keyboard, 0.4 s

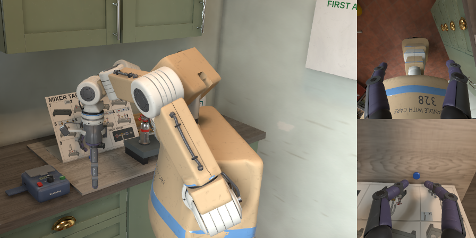R -351 794 1676, 0 100 0, -75 0 -66, 33, tips 0 -25 146, 0 25 146. L -207 558 1027, 0 100 0, -22 0 97, 126, tips 0 75 146, 0 -74 147. Base. Camera 864, 2 35 93, 100 -6 0

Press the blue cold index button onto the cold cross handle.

R> f29 w1 x7 thumb 0 3 0 index 0 -3 0
